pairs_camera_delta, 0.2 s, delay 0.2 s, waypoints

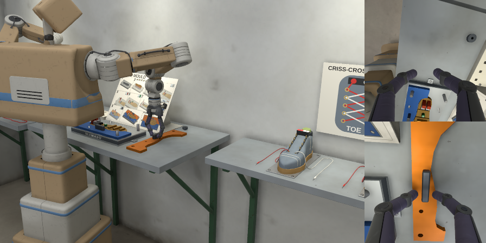R -130 60 1804, -1 96 27, 79 17 -59, 26, tips 0 -22 146, 0 21 147. L -646 -130 2007, -1 96 28, 39 -26 89, 30, tips 0 23 146, 0 -23 147. Base. Camera 593, 0 -96 -28

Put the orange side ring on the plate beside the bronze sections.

R: position x=+0 y=+3 z=+1 rotation rx=+0.2 ry=+0.0 rz=+0.1 grip=+1 thumb thumb_x=+0 thumb_y=+0 thumb_z=+0 index index_x=+0 index_y=+0 index_z=+0 | L: position x=+0 y=+0 z=+0 rotation rx=+0.2 ry=-0.1 rz=+0.4 grip=-1 thumb thumb_x=+0 thumb_y=+1 thumb_z=+0 index index_x=+0 index_y=+0 index_z=+0 | base forward=+0 left=+0 turn_left=+0.0
